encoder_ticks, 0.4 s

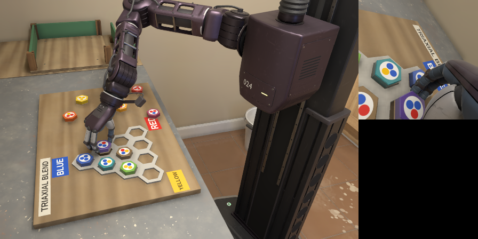R joints 98 59 -120 116 47 -45 64, 494 -188 48, 0 0 -100, 97 26 0, 35, tips 12 15 105, 20 62 105, 5 63 105, -8 36 47, -18 35 43. Torso joints 609. Base. Camera 722 500 632, -47 -67 -57, -83 55 5
3159,2715,685,3373,2583,1540,2781,35,12,15,105,20,62,105,5,63,105,-8,36,47,-18,35,43,609,0,0,2048

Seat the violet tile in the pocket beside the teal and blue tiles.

3154,2715,686,3373,2577,1538,2788,20,13,31,101,19,54,104,5,55,104,-8,35,48,-18,35,43,609,0,0,2048
